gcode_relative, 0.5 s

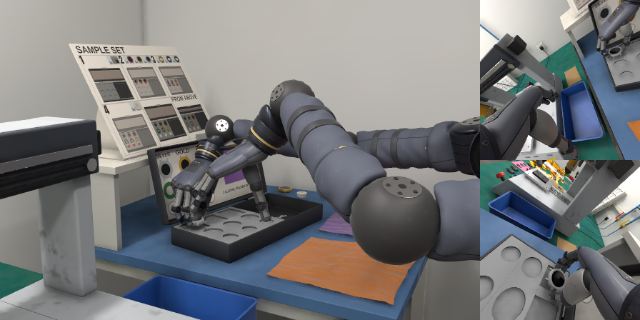R 656 -373 64, 0 0 -100, 68 74 0, 37, tips 15 20 124, 24 71 126, 6 72 125, -10 43 56, -22 42 51. L 572 -88 165, 0 0 -100, -97 26 0, 96, tips 15 12 123, 21 -106 124, 4 -106 125, -13 -107 122, -28 -104 102. Base. Camera 584 754 432, -3 -98 -20, -100 3 0

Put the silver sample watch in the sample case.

T1 G91 G1 X-1.0 Y-0.7 Z-2.9 A0.0 B0.0 C0.0 S22.4
